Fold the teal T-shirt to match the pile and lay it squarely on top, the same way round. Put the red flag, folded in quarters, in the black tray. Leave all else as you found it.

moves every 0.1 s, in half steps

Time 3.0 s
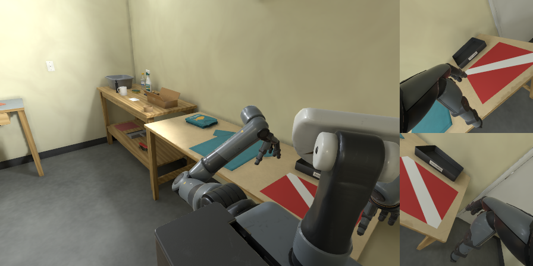C523 R634626370500600500585500553096t517487622i529606624m506607625r482607621e651583276 L573612440500600499415499447096t517513622i529394623m506393625r482393621e490626411

hold
B500500502
B500500507
B500500515
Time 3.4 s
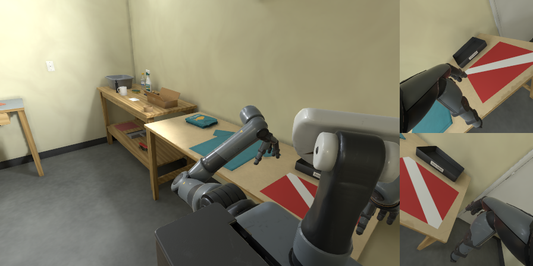C523 R633626371500600500584500554096t517487622i529606624m506607625r482607621e651583276 L571612441500600499416499446096t517513622i529394623m506393625r482393621e490626411

B500500524
L496500501 B500500531
B500500538
R498500501 B500500543
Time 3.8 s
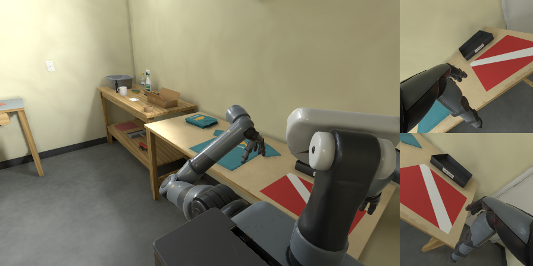C523 R625626381500600500578500563096t517487622i529606624m506607625r482607621e652583287 L556612444500600499422499438096t517513622i529394623m506393625r482393621e479626407

B500500549
R498498501 B500500554
B500500560
R498500501 L497500499 B500500566
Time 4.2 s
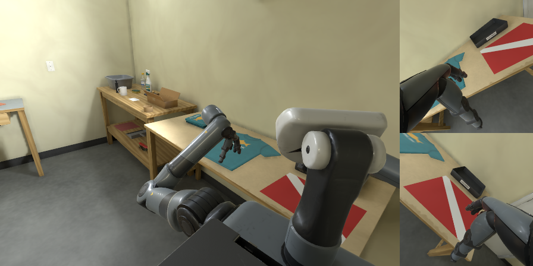C523 R608626396500600500566500575096t517487622i529606624m506607625r482607621e652583307 L530612446500600499434499425096t517513622i529394623m506393625r482393621e462626397

B500500570
B500500574
B500500577
B500500579
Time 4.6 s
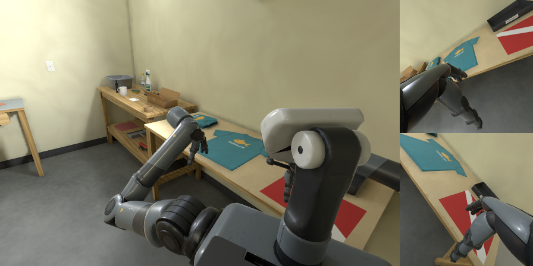C523 R583626411500600500547500588096t517487622i529606624m506607625r482607621e646583333 L495612442500600499452499412096t517513622i529394623m506393625r482393621e441627378

B500500581
B500500583
B500500584
B500500584
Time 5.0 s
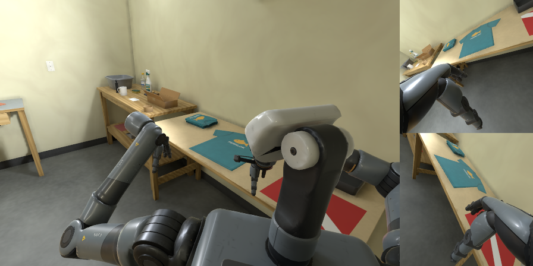C523 R552626420500600500524500597096t517487622i529606624m506607625r482607621e633583361 L460612428500600499476499403096t517513622i529394623m506393625r482393621e423627353

B500500582
B500500581
B500500579
B500500577
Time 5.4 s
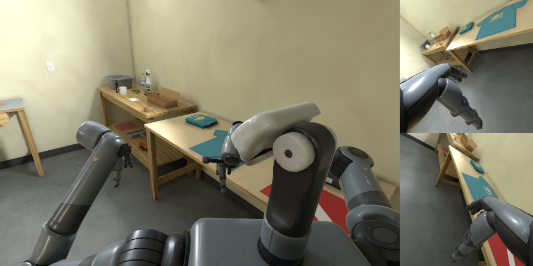C523 R521626421500600500499500600096t517487622i529606624m506607625r482607621e613583383 L429612406501600499501499400096t517513622i529394623m506393625r482393621e412627324

B500500573
B500500569
B500500565
B500500560
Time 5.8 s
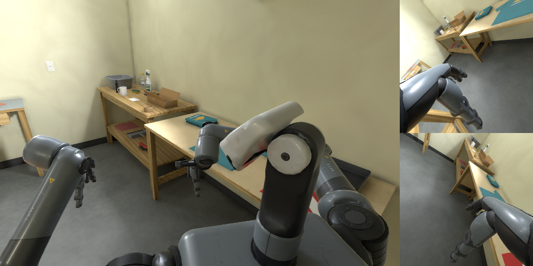C523 R495626416500600500479500598096t517487622i529606624m506607625r482607621e592583399 L408612382501600499521499402096t517513622i529394623m506393625r482393621e408627298

B500500554
B500500547
B500500541
R503500501 B500500535
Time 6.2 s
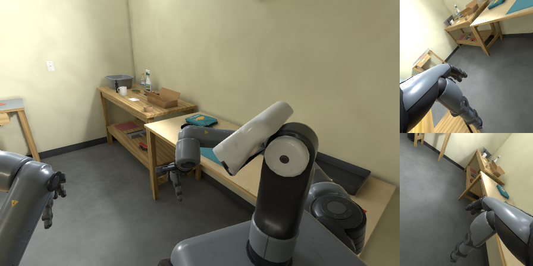C523 R480626410500600500466500594096t517487622i529606624m506607625r482607621e576583406 L398612366501600500533499406096t517513622i529394623m506393625r482393621e409627279

L501498502 B500500529
L501500502 B500500521
R503500501 B500500514
L503500503
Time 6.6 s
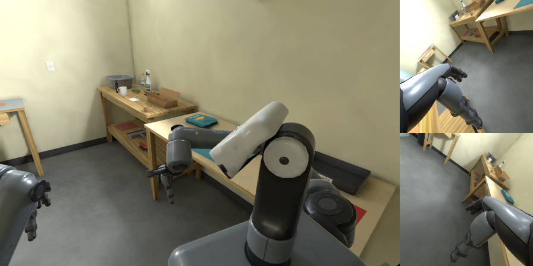C523 R472626406500600500460500591096t517487622i529606624m506607625r482607621e568583409 L393612356501600500540499408096t517513622i529394623m506393625r482393621e411626271

B504500501
B512500499
B523500500
B533500500
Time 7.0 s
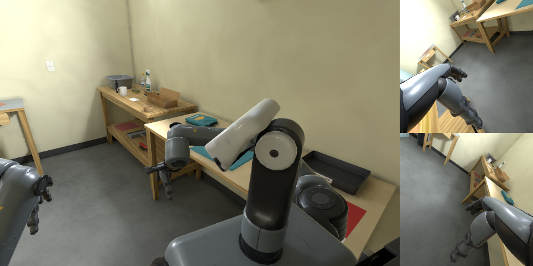C523 R469626412500600500459500591096t517487622i529606624m506607625r482607621e566583414 L391612362501600500540500409096t517513622i529394623m506393625r482393621e408626275

B542500500
B550500500
R501500502 B558500500
B562500500
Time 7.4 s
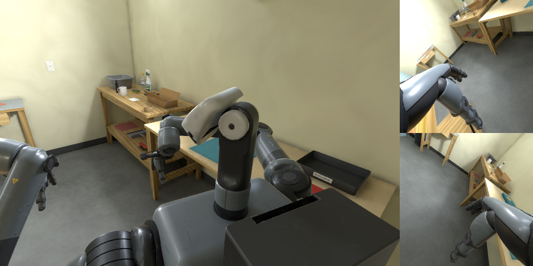C523 R460626434500600500460500591096t517487622i529606624m506607625r482607621e557583434 L382612384501600500540500409096t517513622i529394623m506393625r482393621e400626295

B565500501
B565500501
B566500501
B563500500
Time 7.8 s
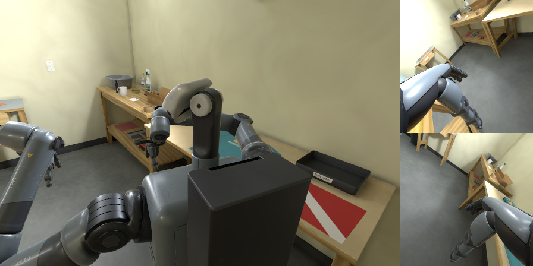C523 R448626460500600500459500591096t517487622i529606624m506607625r482607621e545583460 L369612410501600500541499409096t517513622i529394623m506393625r482393621e388626321

B558500500
B551500500
B544500501
B535500501
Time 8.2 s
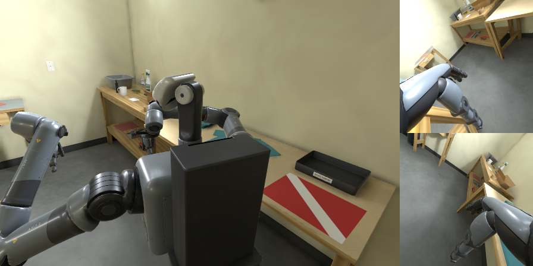C523 R439627478500600500459500591096t517487622i529606623m506607625r482607621e536583481 L361612428501600499541499409096t517513622i529394623m506393625r482393621e378626342

B526500501
B515500500
hold
hold
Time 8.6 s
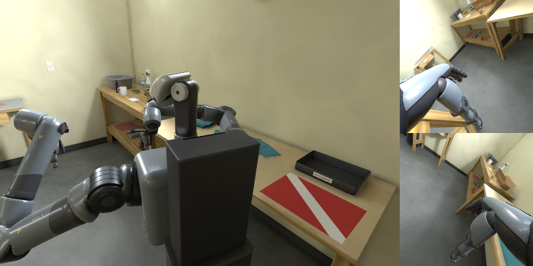C523 R436627485500600500459500591096t517487622i529606623m506607625r482607621e532583488 L358612435501600499541499409096t517513622i529394623m506393625r482393621e375626349

L502496495
hold
hold
hold
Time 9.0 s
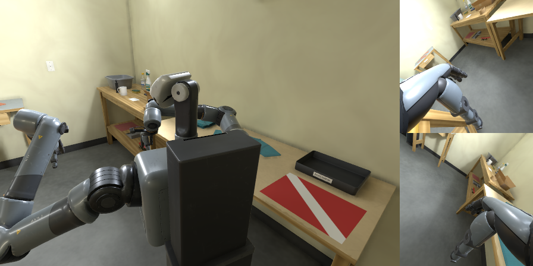C523 R436627485500600500459500591096t517487622i529606623m506607625r482607621e532583488 L358612435501600499541499409096t517513622i529394623m506393625r482393621e375626348

hold
hold
B503500500
B510500500
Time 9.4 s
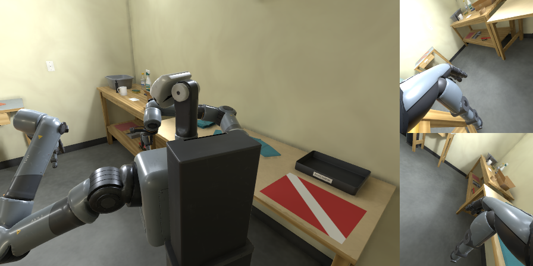C523 R436626485500600500459500591096t517487622i529606623m506607625r482607621e532583488 L358612435501600500541500409096t517513622i529394623m506393625r482393621e375626349

B519500500
B528500500
B537500500
B544500500
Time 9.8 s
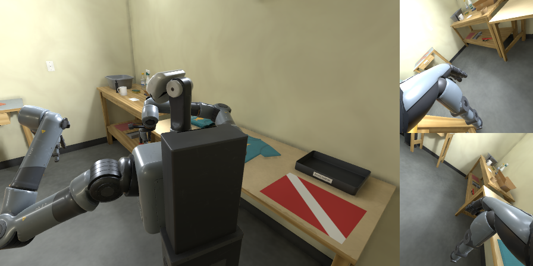C523 R431626498500600500459500591096t517487622i529606623m506607625r482607621e528583499 L352612447501600500541500409096t517513622i529394623m506393625r482393621e370626359

B550500501
B556500501
B561500501
B564500500
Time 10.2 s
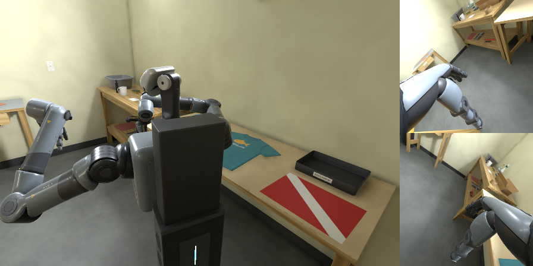C523 R420626521500600500459500591096t517487622i529606623m506607625r482607621e517583521 L342612470501600500541499409096t517513622i529394623m506393625r482393621e360626381

B566500500
B569500500
B569500501
B568500501
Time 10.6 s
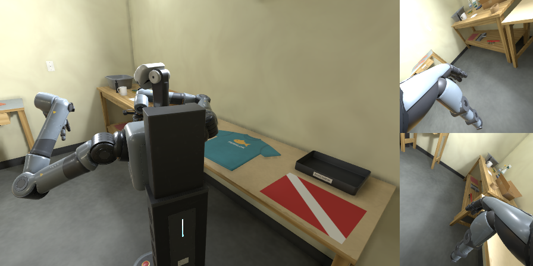C523 R407626548500600500459500591096t517487622i529606623m506607625r482607621e505583548 L329612498501600500541499409096t517513622i529394623m506393625r482393621e348626408

B567500500
B563500500
B559500500
B554500501
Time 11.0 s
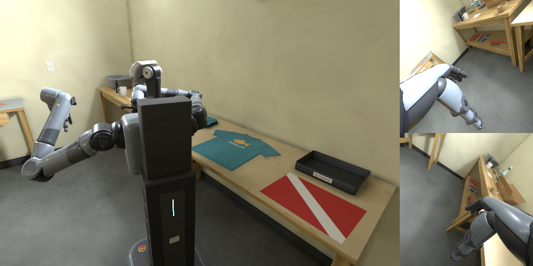C523 R396627573500600500459500591096t517487622i529606623m506607625r482607621e493583574 L318612523501600499541499409096t517513622i529394623m506393625r482393621e336626434

B547500501
B542500500
B534500500
B526500500
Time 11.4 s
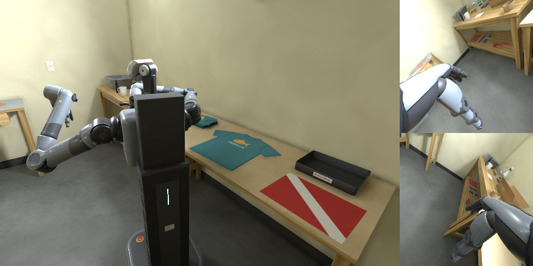C523 R389627589500600500459500591096t517487622i529606623m506607625r482607621e485583591 L310612539501600499541499409096t517513622i529394623m506393625r482393621e329626451

B518500500
B509500500
B502500497
B499500490
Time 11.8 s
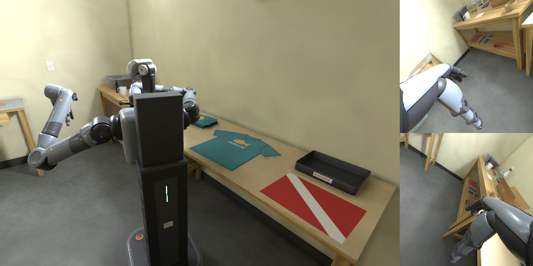C523 R388626592500600500459500591096t517487622i529606623m506607625r482607621e483583596 L309612542501600500541499409096t517513622i529394623m506393625r482393621e327626456

B499500478
L501500504 B500500466
B500500456
R503500503 B500500449
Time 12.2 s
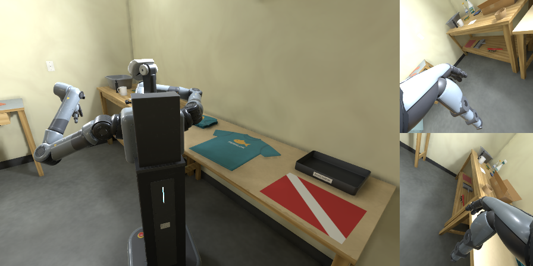C523 R400627598500600500469500595096t517487622i529606623m506607625r482607621e494583592 L317612557501600499530499405096t517513622i529394623m506393625r482393621e325626467

B500500442
L502498499 B500500435
R503500501 B500500430
L503500501 B500500426
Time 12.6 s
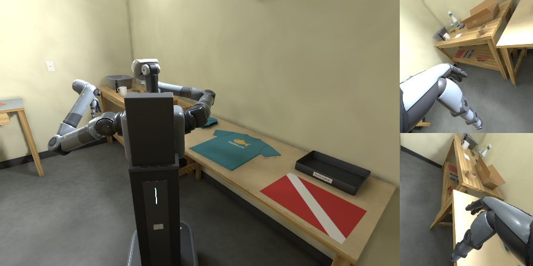C523 R421626604500600500486500599096t517487622i529606623m506607625r482607621e515583581 L332612578501600499514499401096t517513622i529394623m506393625r482393621e324626491

B500500422
L502500499 B500500421
B500500421
B500500422
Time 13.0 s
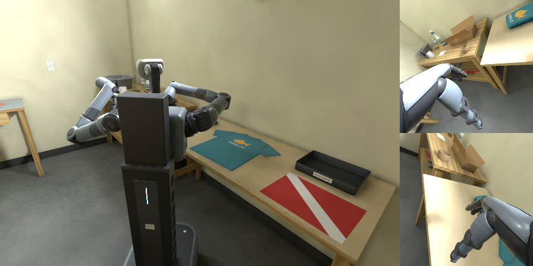C523 R456626607500600500513500599096t517487622i529606623m506607625r482607621e537583562 L363612606500600499487499401096t517513622i529394623m506393625r482393621e331626520

B500500427
B500500431
B500500436
B500500443
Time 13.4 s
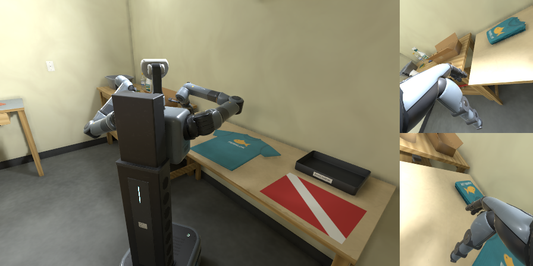C523 R482626603500600500533500594096t517487622i529606623m506607625r482607621e552583541 L390612621500600499467499406096t517513622i529394623m506393625r482393621e342626544

B500500452
R497500499 L497500499 B500500461
B500500471
L497500499 B500500481
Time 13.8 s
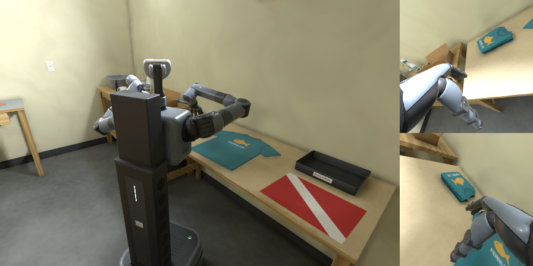C523 R495626598500600500543500590096t517487622i529606623m506607625r482607621e559583528 L406612626500600499456499410096t517513622i529394623m506393625r482393621e350626557

R498500501 B500500492
R496500501 L497500499
hold
hold
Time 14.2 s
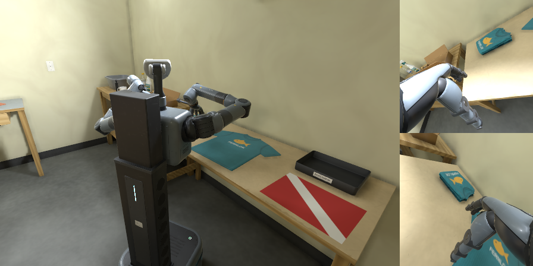C523 R495626598500600500544500590096t517487622i529606623m506607625r482607621e559583526 L407612626500600499456499410096t517513622i529394623m506393625r482393621e352626558

hold
hold
R500498500 L500498500
R500488500e500488500 L500488500e500488500
R500474500e500474500 L500474500e500474500
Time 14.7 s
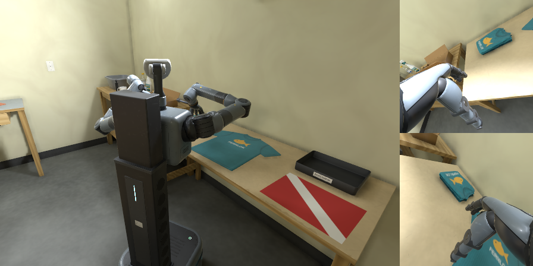C523 R495626598500600500544500590096t517487622i529606623m506607625r482607621e559582527 L407612626500600499456499410096t517513622i529394623m506393625r482393621e351625558

R500462500e500462500 L499462498e500462500
R499452498e500456500 L499450498e500456504
R499450498e500456500 L500450500e500456506
R500456500e500460500 L500458500e501460502
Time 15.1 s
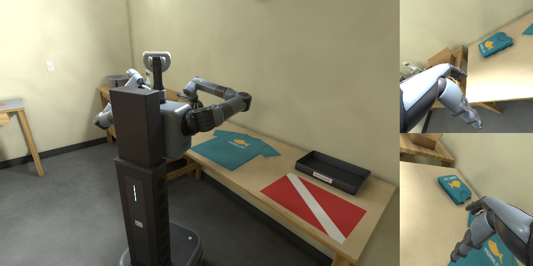C523 R495615598500600500544500590096t517487622i529606623m506607625r482607621e559573527 L406601626500600499456499410096t517513622i529394623m506393625r482393621e352616559

R502462499e500462500 L502462499e500460500
R502464499e500464500 L502462499e500462500
R500462500e500462500 L500462500e500462500
R500462500e500462500 L500464500e499462498
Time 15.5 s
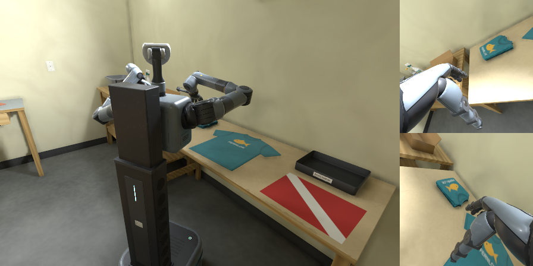C523 R495607598500600500544500590096t517487622i529606623m506607625r482607621e559564527 L407592626500600499456499410096t517513622i529394623m506393625r482393621e352608559

R500462500e500462500 L500460500e500460500
R500462500e500462500 L500460500e500460500
R500462500e500460500 L500462500e499462498
R500470500e500464500 L500472500e500468494
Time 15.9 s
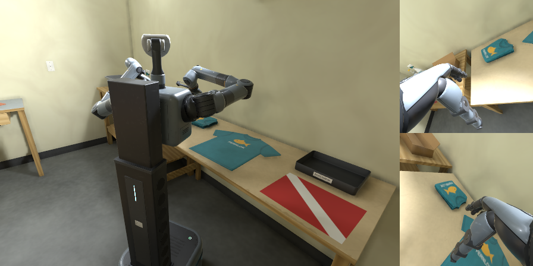C523 R495598598500600500544500590096t517487622i529606623m506607625r482607621e559555527 L407584626500600499456499410096t517513622i529394623m506393625r482393621e351599559

R500484500e500478500 L500484500e500480494
hold
R500500500
hold
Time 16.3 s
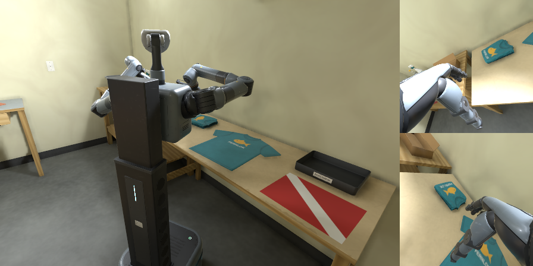C523 R495597598500600500544500590096t517487622i529606623m506607625r482607621e559553527 L407582626500600499456499410096t517513622i529394623m506393625r482393621e351596558

hold
hold
B500500497
B501500490
B501500480
